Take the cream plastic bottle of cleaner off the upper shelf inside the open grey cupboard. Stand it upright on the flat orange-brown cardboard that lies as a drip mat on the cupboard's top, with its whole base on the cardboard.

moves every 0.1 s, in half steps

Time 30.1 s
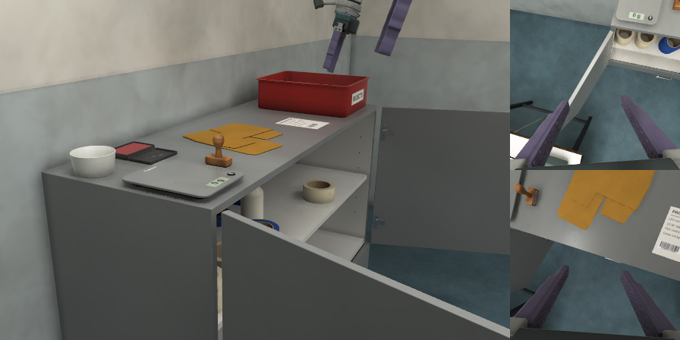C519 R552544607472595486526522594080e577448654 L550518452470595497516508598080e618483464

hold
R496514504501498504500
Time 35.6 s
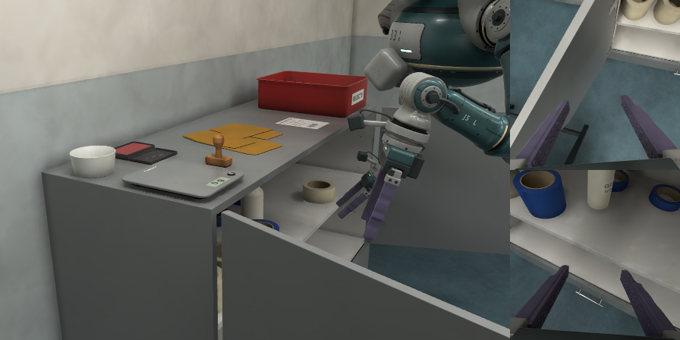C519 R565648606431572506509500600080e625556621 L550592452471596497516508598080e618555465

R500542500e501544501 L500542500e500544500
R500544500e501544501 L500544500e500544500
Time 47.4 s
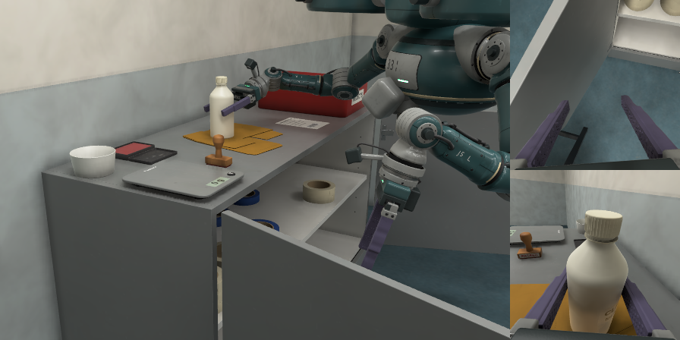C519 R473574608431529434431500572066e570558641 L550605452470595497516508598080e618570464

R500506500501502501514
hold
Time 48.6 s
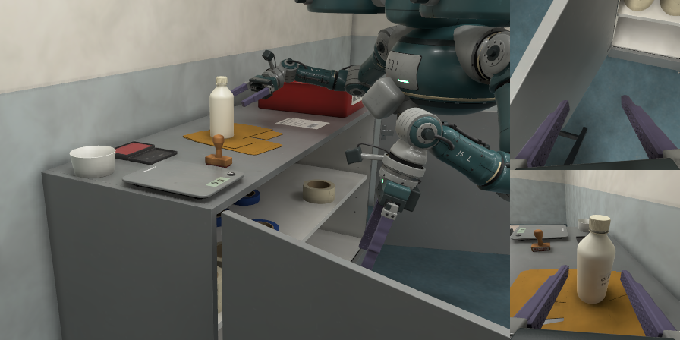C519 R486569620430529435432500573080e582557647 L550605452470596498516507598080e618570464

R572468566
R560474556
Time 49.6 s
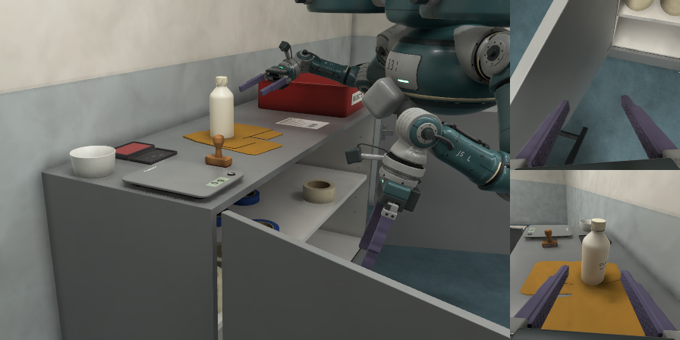C519 R499563632430529434431500573080e590555649 L550605452470596497516508598080e618570464

hold
hold
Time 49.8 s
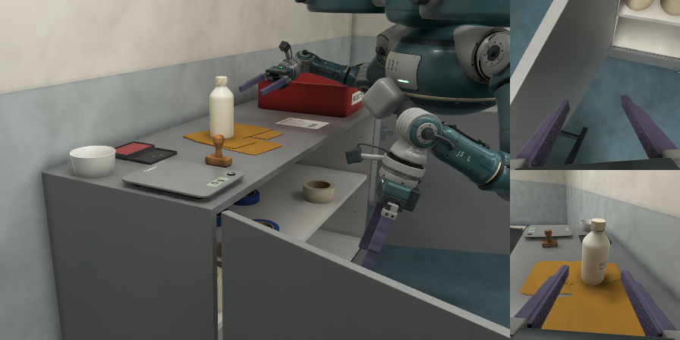C519 R499563632430529434431500573080e590555649 L550605452470596497516508598080e618570464

done
